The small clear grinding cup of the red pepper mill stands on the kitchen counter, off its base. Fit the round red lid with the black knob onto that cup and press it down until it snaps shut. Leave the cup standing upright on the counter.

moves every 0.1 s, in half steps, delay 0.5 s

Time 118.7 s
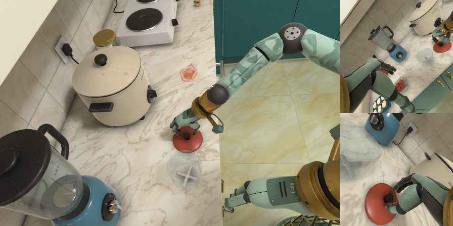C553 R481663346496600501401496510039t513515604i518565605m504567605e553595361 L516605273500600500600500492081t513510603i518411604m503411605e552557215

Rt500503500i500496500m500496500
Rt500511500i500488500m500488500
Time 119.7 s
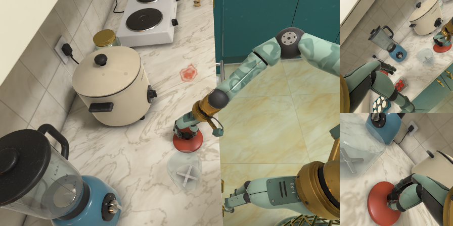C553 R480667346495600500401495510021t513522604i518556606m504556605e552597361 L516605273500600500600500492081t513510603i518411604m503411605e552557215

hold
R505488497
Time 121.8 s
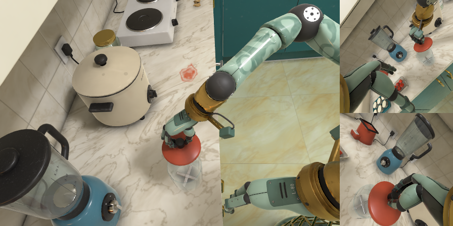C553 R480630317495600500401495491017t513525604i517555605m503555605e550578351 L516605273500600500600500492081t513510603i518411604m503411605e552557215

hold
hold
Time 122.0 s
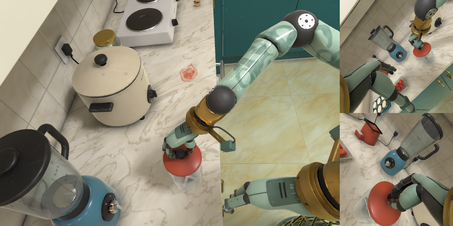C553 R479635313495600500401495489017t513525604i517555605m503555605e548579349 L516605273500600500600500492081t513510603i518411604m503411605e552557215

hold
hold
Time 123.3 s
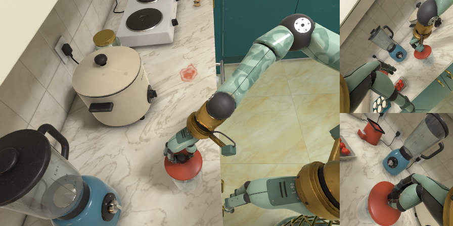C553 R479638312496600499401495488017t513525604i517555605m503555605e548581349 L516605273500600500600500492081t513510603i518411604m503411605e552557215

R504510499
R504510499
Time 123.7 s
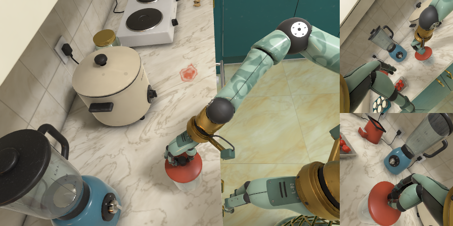C553 R479643312496600499401496488017t513525604i517555605m503555605e547582349 L516605273500600500600500492081t513510603i518411604m503411605e552557215

R504520499
R504522499
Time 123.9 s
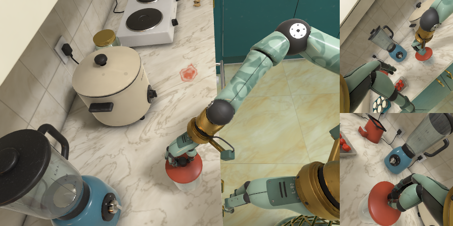C553 R479644312496600499401496488017t513525604i517555605m503554605e546583349 L516605273500600500600500492081t513510603i518411604m503411605e552557215

R502522499
hold
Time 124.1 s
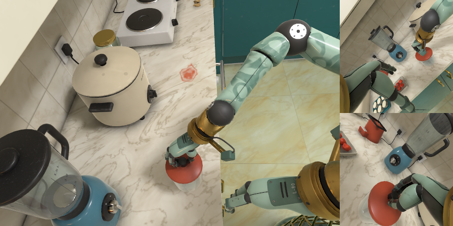C553 R479644312495600499401495488016t513525604i517555605m503554605e546583349 L516605273500600500600500492081t513510603i518411604m503411605e552557215

hold
hold
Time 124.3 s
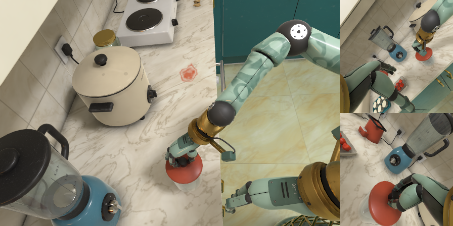C553 R479645312495600499401495488016t512526604i517555605m503555605e546583349 L516605273500600500600500492081t513510603i518411604m503411605e552557215

R502510499
R502498499
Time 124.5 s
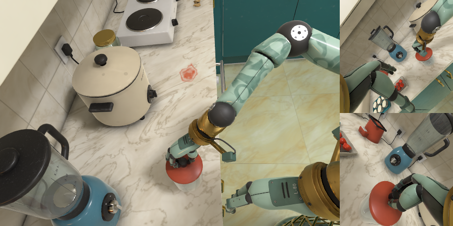C553 R479645312495600499401494488016t512526604i517555605m503555605e546584348 L517605272500600500600500492081t513510603i518411604m503411605e552557215

R502492499
R504488499
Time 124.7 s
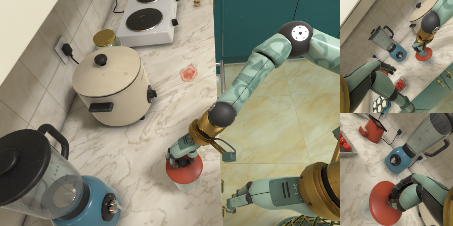C553 R479645312495600499401494488016t512526604i517555605m503555605e546584348 L517605272500600500600500492081t513510603i518411604m503411605e551557215

R506486498
hold
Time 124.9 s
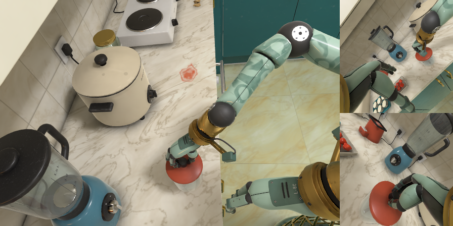C553 R480645312495600499401495488016t512526604i517555605m503555605e545584348 L516605273500600500600500492081t513510603i518411604m503411605e551557216

hold
hold
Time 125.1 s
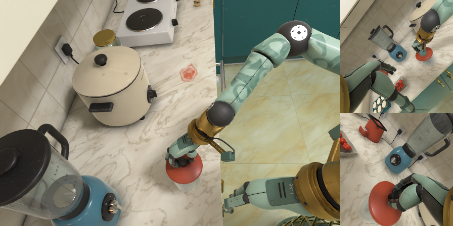C553 R479645312496600499401496488017t512525604i517554605m503555605e546584348 L515605273501600500600499492081t513510603i518411604m503411605e551557216

hold
hold
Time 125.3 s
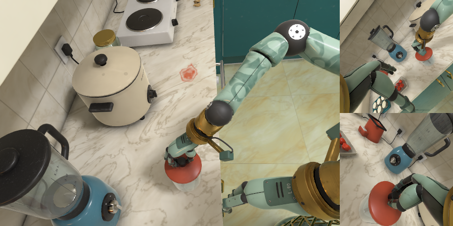C553 R479644312496600499401496488017t512525604i517555605m503555605e546583348 L515605273501600500600499492081t513510603i518411604m503411605e552557215

hold
hold
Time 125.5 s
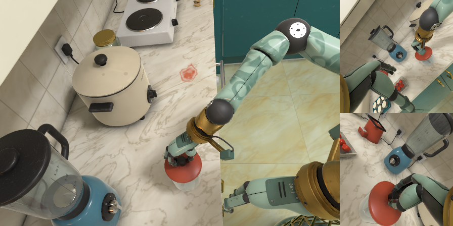C553 R479643312496600499401496488017t512525604i517555605m503555605e547582348 L516605273500600500600500492081t513510603i518411604m503411605e552557215

Rt501514495i500491497
R506500498
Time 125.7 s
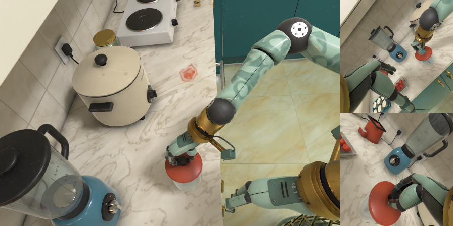C553 R479643312496600499401495488017t512525604i517555605m503555605e547582348 L516605273500600500600500492081t513510603i518411604m503411605e552557215

R506504498
R506508498t501511497i499493498m500496499
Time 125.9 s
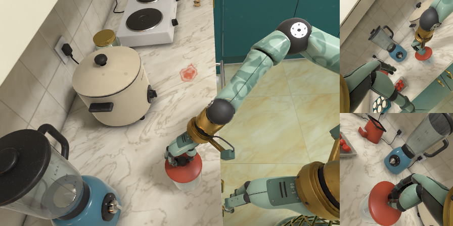C553 R479643312496600499401496488017t512525604i517555605m503555605e546582348 L516605273500600500600500492081t513510603i518411604m503411605e552557215

R504506499t500504499i500497499m500499499
Rt500499500i500501500m500501500
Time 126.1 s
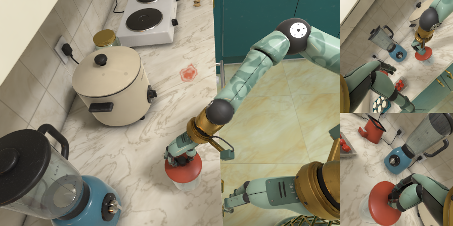C553 R479643312496600499401496488017t512525604i517555605m503555605e546582348 L516605273500600500600500492081t513510603i518411604m503411605e552557215

Rt500498500i500502500m500502500
Rt500497500i500503500m500503500
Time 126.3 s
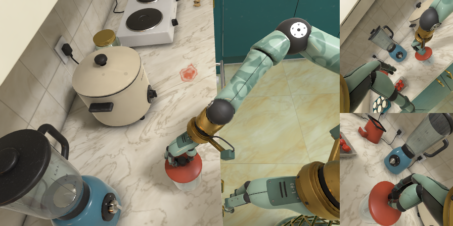C553 R479643312496600499401495488016t512526604i518555605m503555605e547582348 L516605273500600500600500492081t513510603i518411604m503411605e552557215

Rt500497500i500503500m500504500
Rt500497500m500503500
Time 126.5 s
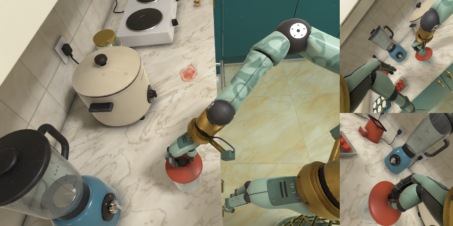C553 R479644312496600499401496488017t512525604i518555605m503555605e546583348 L516605273500600500600500492081t513510603i518411604m503411605e552557215

Rt500497500
Rt501496500i500503500m500502500
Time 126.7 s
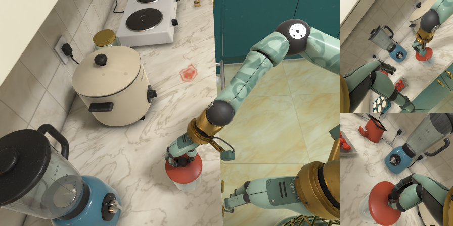C553 R479644312496600499401496488019t512524604i518556605m503556605e546583348 L516605273500600500600500492081t513510603i518411604m503411605e552557215

R503492497t501491501i500508500m500507500e498508501
R506480498t501496501i500503500m500503500
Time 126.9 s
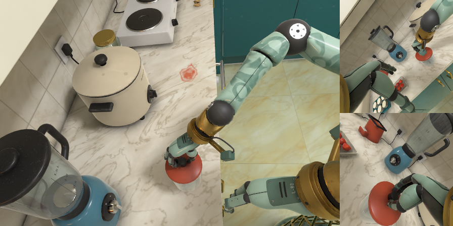C553 R479644312496600499401495488022t512523604i518557605m503558605e546583348 L516605273500600500600500492081t513510603i518411604m503411605e552557215

R508460500t500492500i499507500m500507500
R515440502t500498500i499502500m501502500
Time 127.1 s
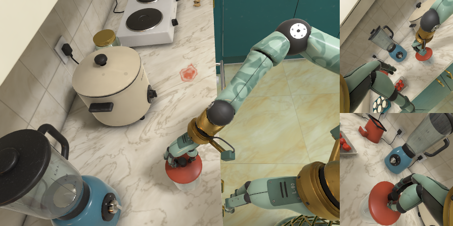C553 R479644312496600499401495488026t512521604i518559605m503560605e546583348 L516605273500600500600500492081t513510603i518411604m503411605e552557215

R529428509t500494500i500506500m501506500
R543424515t500498500i500502500m500502500
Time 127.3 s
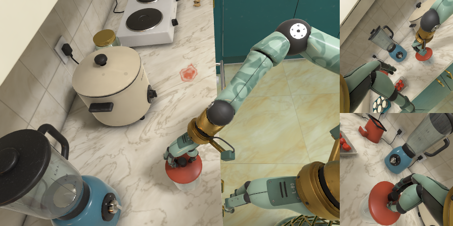C553 R479644312496600499401496488027t512520604i518560605m503560605e546583348 L516605273500600500600500492081t513510603i518411604m503411605e552557215

R558434522t500494500i500505500m500505500
R567452526t500497500i500502500m500502500e546486542
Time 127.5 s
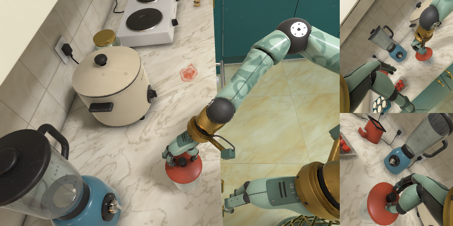C553 R479641313496600499401496488037t513515605i518564605m503564605e547583349 L516605273500600500600500492081t513510603i518411604m503411605e552557215

R562470525t500495500i500505500m500505500e541498539
R551484520t500497500i500503500m500502500
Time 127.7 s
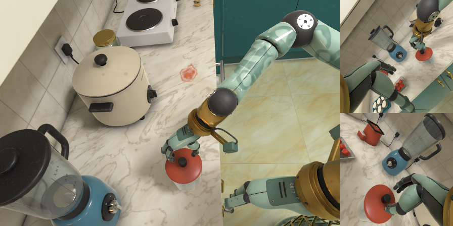C553 R481634313495600499401495488042t513512605i517567605m503567605e549579350 L516605273500600500600500492081t513510603i518411604m503411605e552557215

R537494513t500496500i500504500m500504500
R522496506t500497500i500503500
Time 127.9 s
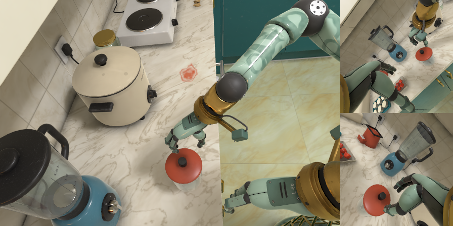C553 R486626315495600499401495488046t513510605i518569605m504569605e553575353 L516605273500600500600500492081t513510603i518411604m503411605e552557215

R513498501
hold
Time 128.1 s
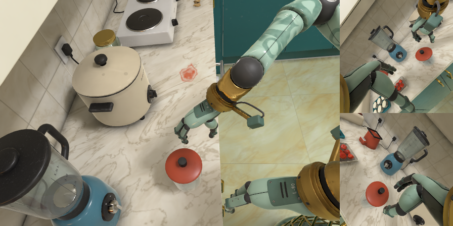C553 R493621318495600499401495488050t513508605i518571605m504571605e559573358 L516605273500600500600500492081t513510603i518411604m503411605e552557215

hold
R504500499
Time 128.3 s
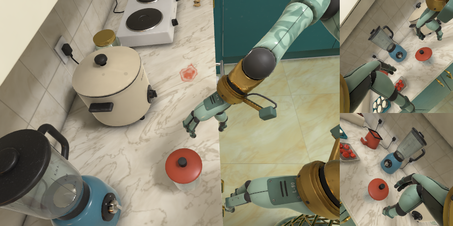C553 R498620321495600499401495488055t513506605i518573605m503573605e564573361 L516605273500600500600500492081t513510603i518411604m503411605e552557215

hold
hold
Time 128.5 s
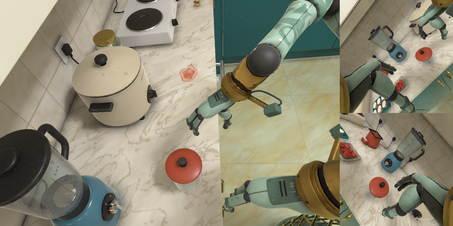C553 R500619321495600499401495488058t513504605i518575605m503575605e566573363 L516605273500600500600500492081t513510603i518411604m503411605e552557215

hold
hold
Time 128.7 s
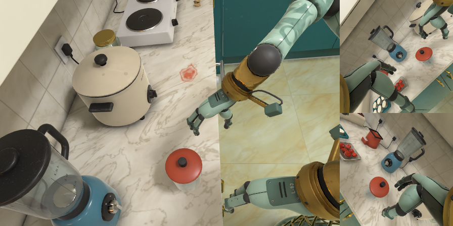C553 R500619321495600499401495488059t513504605i518576605m503575605e566573363 L516605273500600500600500492081t513510603i518411604m503411605e552557215

hold
hold
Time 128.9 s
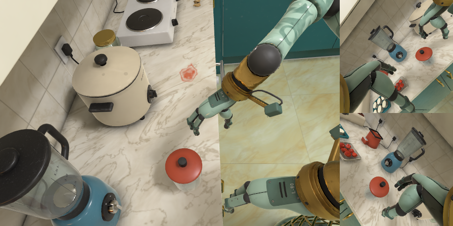C553 R500619321496600499401495488059t513503605i518576605m503575605e566573363 L516605273500600500600500492081t513510603i518411604m503411605e552557215

hold
hold
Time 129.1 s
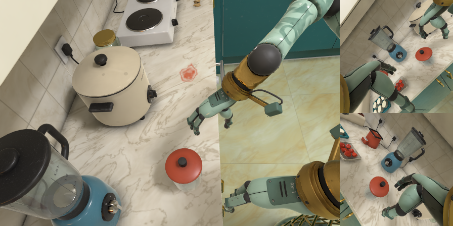C553 R500619322496600499401495488059t513503605i518576605m503575605e566573363 L516605273500600500600500492081t513510603i518411604m503411605e552557215

hold
hold
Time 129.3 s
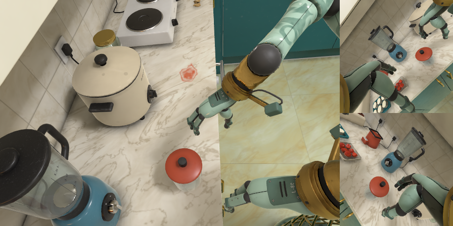C553 R500619322496600499401496488059t513503605i518576605m503575605e566573363 L516605273500600500600500492081t513510603i518411604m503411605e552557215

hold
hold
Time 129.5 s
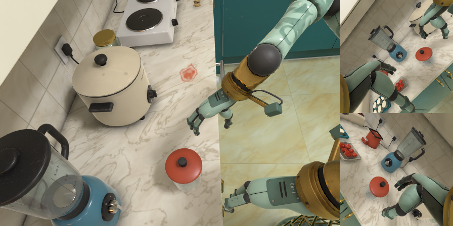C553 R500619321496600499401496488059t513503605i518576605m503575605e566573363 L516605273500600500600500492081t513510603i518411604m503411605e552557215

hold
hold
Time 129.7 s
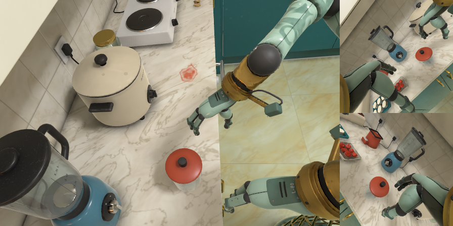C553 R500619321496600499401496488059t513503605i518576605m503575605e566573363 L516605273500600500600500492081t513510603i518411604m503411605e552557215

done
